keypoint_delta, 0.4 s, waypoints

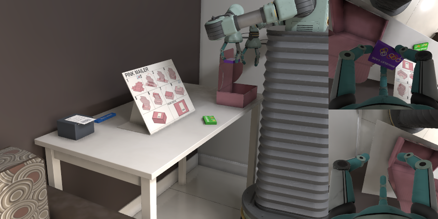R 526 415 2263, 0 100 0, -70 0 -72, 73, tips 0 -44 147, 39 22 147, -39 22 146. L 362 351 2010, 0 100 0, 35 0 -94, 59, tips 0 39 146, 31 -16 146, -33 -18 146. Base. Camera 1373, 0 30 95, 100 0 0

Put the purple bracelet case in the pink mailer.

R499499499504501503497501497t500500500i500500500m500500500 L530657561504500519497499484t500489497i495504499m511511496 B500500500
